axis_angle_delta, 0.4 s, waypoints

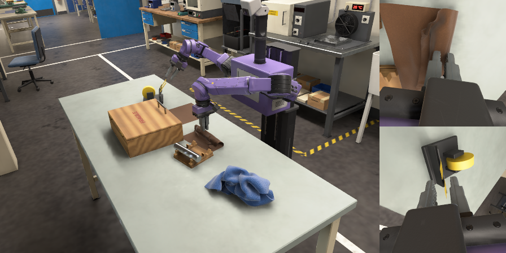R 447 -336 1039, 57 -25 -78, 72 -31 62, 25. L 498 144 925, 0 0 -100, -100 -3 0, 10. Base. Camera 1118 1264 1644, -38 -79 -48, -88 47 -8

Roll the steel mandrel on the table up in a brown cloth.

right position: 0.1 0.0 0.0
left position: -0.8 0.0 -0.3; rotation: -0.08 0.97 0.23 0.3; gripper: 1.0
base: 0.0 0.0 0.0
